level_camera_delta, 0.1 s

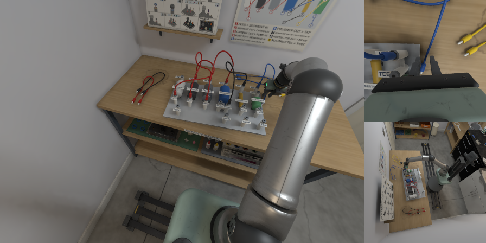R 496 579 620, 4 94 34, 99 0 -12, 24. Base. Camera 1423, 0 80 59, 100 0 0

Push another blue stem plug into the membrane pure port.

R500504501500500500500
